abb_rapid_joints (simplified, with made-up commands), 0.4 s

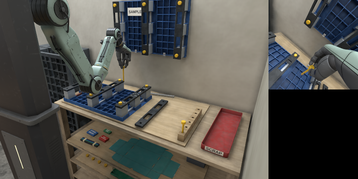R joints -1 21 117 -1 -101 1, 639 24 1072, -1 0 -100, 100 -2 -1, 11, tips 19 40 148, 31 70 150, 8 70 150, -14 52 67. Torso joints 728. Base. Camera -469 -636 1447, 81 42 -40, 45 -89 -3
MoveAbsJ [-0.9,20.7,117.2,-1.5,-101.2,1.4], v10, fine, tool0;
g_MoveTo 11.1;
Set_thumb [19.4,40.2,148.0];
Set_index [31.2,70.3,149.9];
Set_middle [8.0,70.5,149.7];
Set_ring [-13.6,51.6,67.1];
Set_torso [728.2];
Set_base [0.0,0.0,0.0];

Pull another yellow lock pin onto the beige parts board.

MoveAbsJ [-0.9,20.6,117.1,-1.3,-101.1,1.5], v150, fine, tool0;
g_MoveTo 0.0;
Set_thumb [21.5,61.7,140.5];
Set_index [28.5,59.2,146.0];
Set_middle [7.4,59.5,144.7];
Set_ring [-13.6,52.3,67.7];
Set_base [-2.7,0.0,-3.4];
